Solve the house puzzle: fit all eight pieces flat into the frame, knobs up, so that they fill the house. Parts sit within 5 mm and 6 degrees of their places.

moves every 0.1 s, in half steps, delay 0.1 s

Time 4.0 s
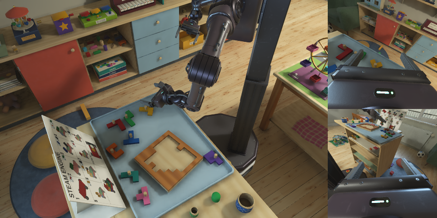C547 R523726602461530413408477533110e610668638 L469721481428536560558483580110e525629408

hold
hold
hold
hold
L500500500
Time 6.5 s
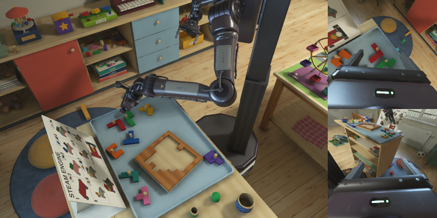C547 R523726602461530413409477533110e610668638 L434725459439578516519494598110e546662416

L530498426492488485500e518522517
L531498436492490487500e514518514
L529498448494492489500e508514511
L524498463495494491500e507510507
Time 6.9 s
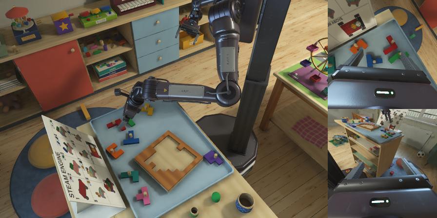C547 R523726602461530413409477533110e610668638 L440725444447585506510499600110e551667420

L516500476497496493500e503506505
L510500489
hold
hold
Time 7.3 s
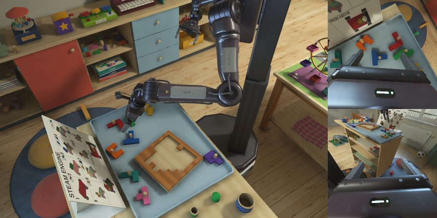C547 R522726602461530413409477533110e610668638 L443725439450587504507500600110e552669421

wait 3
L502496500
hold
L504498501
hold
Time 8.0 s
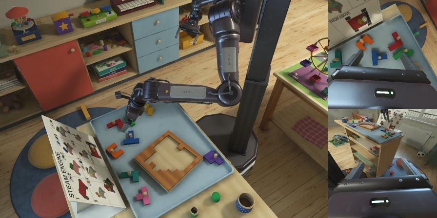C547 R523726602461530413409477533110e610668638 L443725439450587504507500600110e552669421

hold
L502508500500500500460
L502518498500500500460
L505524497500498500460
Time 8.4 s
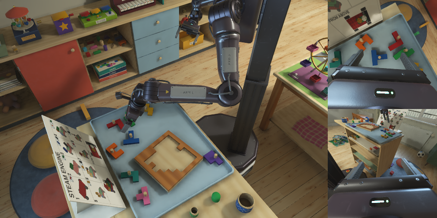C547 R523726602461530413409477533110e610668638 L443726439450587504508500600110e552669421

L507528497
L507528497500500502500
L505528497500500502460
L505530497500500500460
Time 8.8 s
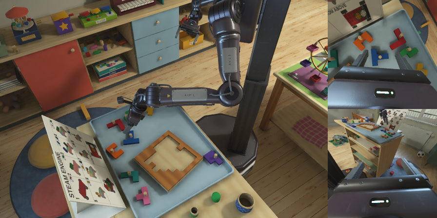C547 R523726602461530413409477533110e610668638 L444732439450587503507500600074e554670422

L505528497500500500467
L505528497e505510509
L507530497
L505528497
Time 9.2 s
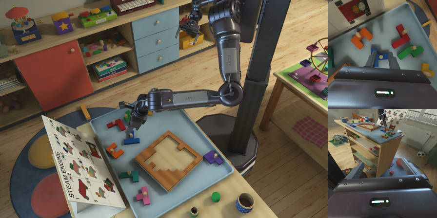C547 R522726602461530413409477533110e610668638 L445739438450587503507500600034e555671423

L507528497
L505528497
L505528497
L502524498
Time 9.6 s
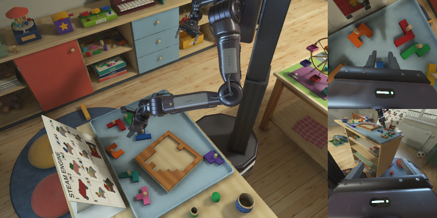C547 R523726602461530413409477533110e610668638 L445747437450587503507500600034e555672424

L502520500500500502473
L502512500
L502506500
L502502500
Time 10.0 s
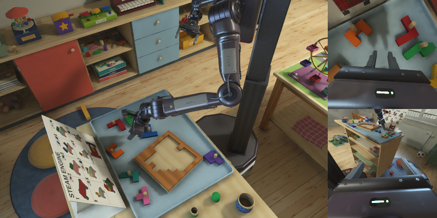C547 R523726602461530413409477533110e610668638 L445750437449586503507500600024e555672424

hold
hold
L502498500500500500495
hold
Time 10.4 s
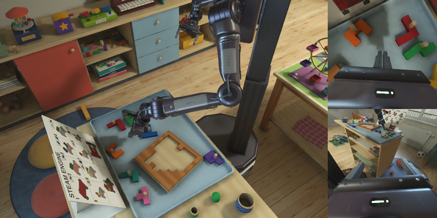C547 R523726602461530413409477533110e610668638 L446751437450586503507500600000e555673424

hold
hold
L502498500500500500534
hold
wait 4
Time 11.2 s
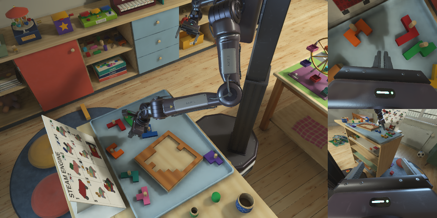C547 R523726602461530413409477533110e610668638 L446750437450586503507500600022e555673424

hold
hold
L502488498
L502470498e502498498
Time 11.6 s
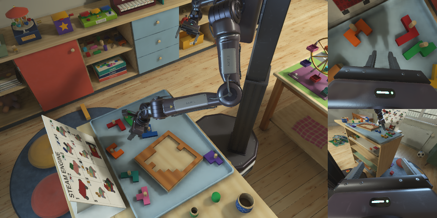C547 R523726602461530413409477533110e610668638 L446750437450586503507500600034e555672424

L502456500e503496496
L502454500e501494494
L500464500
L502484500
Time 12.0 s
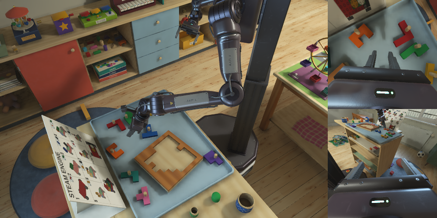C547 R523726602461530413409477533110e610668638 L446742437450586503507501600034e556671423

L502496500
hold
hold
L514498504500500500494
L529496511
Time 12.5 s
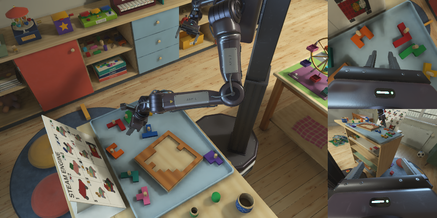C547 R522726602461530413409477533110e610669638 L446740437450586503507500600034e556671423

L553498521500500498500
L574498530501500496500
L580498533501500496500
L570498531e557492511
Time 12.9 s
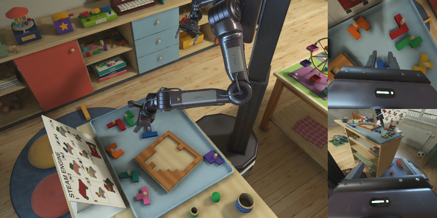C547 R523726602461530413409477533110e610668638 L459740442451587503507500600028e569669423

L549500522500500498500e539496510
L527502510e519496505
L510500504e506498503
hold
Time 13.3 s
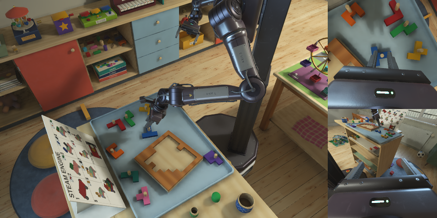C547 R523726602461530413409477533110e610669638 L468740446452588503507500600028e575668424

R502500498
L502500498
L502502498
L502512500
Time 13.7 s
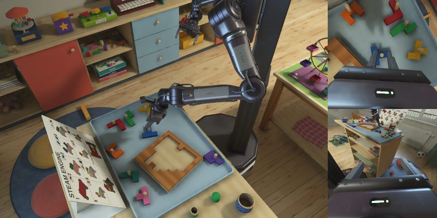C547 R523726602461530413409477533110e610668638 L468740446452588503507500600028e575668425

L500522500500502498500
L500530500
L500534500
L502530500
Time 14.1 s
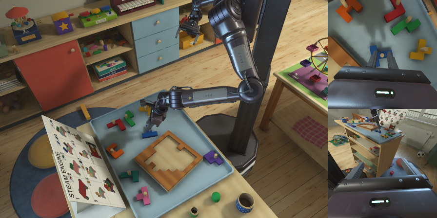C547 R523726602461530413409477533110e610669638 L467747447453588504507500600028e573669425

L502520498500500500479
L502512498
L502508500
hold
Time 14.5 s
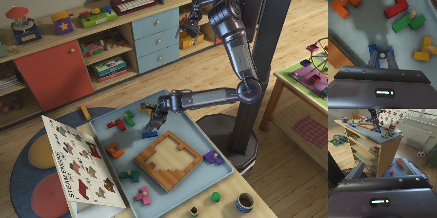C547 R523726602461530413409477533110e610668638 L468750446454588504507500600025e573669425

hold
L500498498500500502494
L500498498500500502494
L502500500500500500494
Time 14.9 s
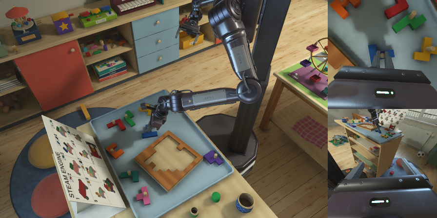C547 R523726602461530413409477533110e610668638 L467751446453588504507500600012e573669425

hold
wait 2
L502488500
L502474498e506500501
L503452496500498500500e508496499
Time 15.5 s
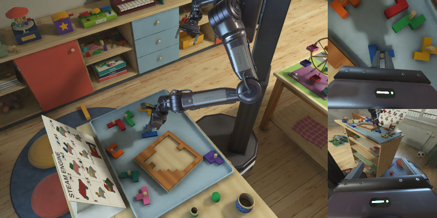C547 R523726602461530413409477533110e610669638 L468750447453588504507500600012e573669425

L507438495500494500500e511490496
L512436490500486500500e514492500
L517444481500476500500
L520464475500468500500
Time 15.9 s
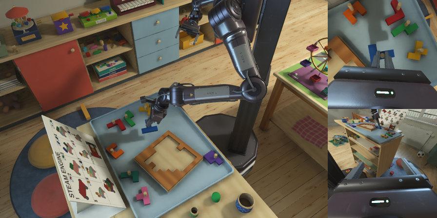C547 R523726602461530413409477533110e610669638 L469736445453588500499500600012e578668426

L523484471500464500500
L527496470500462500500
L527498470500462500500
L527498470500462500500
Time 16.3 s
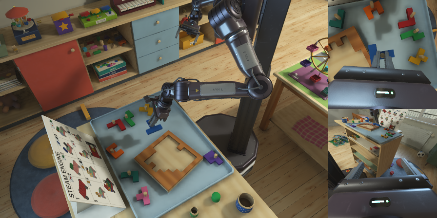C547 R523726602461530413409477533110e610669638 L474733439454588489475500597012e582668429

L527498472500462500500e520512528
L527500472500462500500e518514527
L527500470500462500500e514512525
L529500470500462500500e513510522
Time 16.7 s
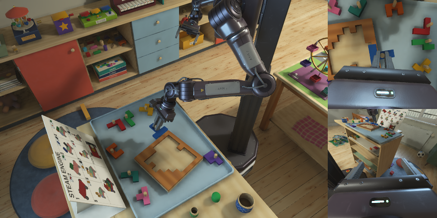C547 R523726602461530413409477533110e610669638 L479733433460588476448499586012e586670434

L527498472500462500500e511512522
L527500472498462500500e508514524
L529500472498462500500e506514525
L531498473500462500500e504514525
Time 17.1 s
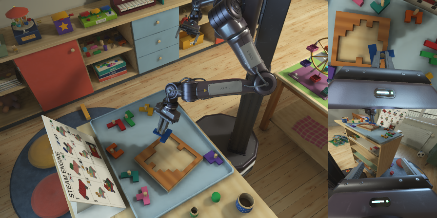C547 R523726602461530413409477533110e610669638 L485733426468588465425500567012e589673440

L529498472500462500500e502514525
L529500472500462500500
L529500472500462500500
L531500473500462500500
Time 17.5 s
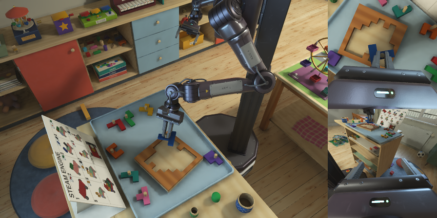C547 R523726602461530413409477533110e610669638 L491733420480588458409500542012e590676446

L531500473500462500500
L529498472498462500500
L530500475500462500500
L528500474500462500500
